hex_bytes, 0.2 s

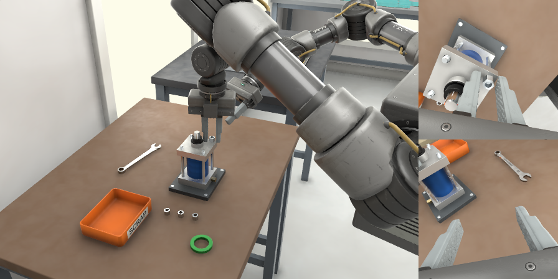R 34 557 1041, -69 50 -52, -60 0 80, 70. L 6 526 866, 0 100 0, 99 0 -11, 21. Base. Camera 658, 0 53 85, 100 0 0

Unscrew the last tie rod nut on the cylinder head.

8008008008008008005D18067FA8007FE800DB5CF1800800800
